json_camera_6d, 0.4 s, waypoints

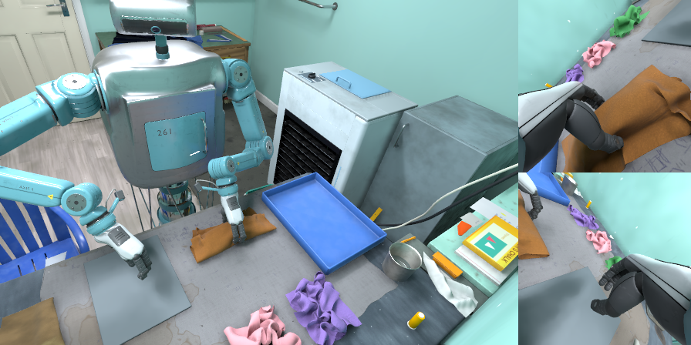R -314 245 762, -2 80 60, 84 34 -43, 30, tips 15 24 124, 21 69 125, 4 69 125. L -93 199 984, -10 77 63, -53 -58 63, 62, tips 15 -7 124, 21 -83 125, 4 -84 125. Base. Camera 814, 9 -77 -64
{"right": {"position": [-0.314, 0.245, 0.762], "rotation": [0.543, -0.495, 0.678, 0.840, 0.336, -0.426], "gripper": 0.030, "thumb": [0.015, 0.024, 0.124], "index": [0.021, 0.069, 0.125], "middle": [0.004, 0.069, 0.125]}, "left": {"position": [-0.093, 0.199, 0.984], "rotation": [-0.844, 0.272, -0.462, -0.527, -0.576, 0.625], "gripper": 0.062, "thumb": [0.015, -0.007, 0.124], "index": [0.021, -0.083, 0.125], "middle": [0.004, -0.084, 0.125]}, "base": [0.000, 0.000, 0.000]}

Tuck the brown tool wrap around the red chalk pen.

{"right": {"position": [-0.314, 0.245, 0.762], "rotation": [0.543, -0.495, 0.678, 0.840, 0.337, -0.426], "gripper": 0.030, "thumb": [0.015, 0.024, 0.124], "index": [0.021, 0.069, 0.125], "middle": [0.004, 0.069, 0.126]}, "left": {"position": [-0.093, 0.201, 0.987], "rotation": [-0.845, 0.279, -0.456, -0.527, -0.579, 0.622], "gripper": 0.044, "thumb": [0.016, -0.023, 0.124], "index": [0.020, -0.073, 0.125], "middle": [0.004, -0.079, 0.124]}, "base": [0.000, 0.000, 0.000]}
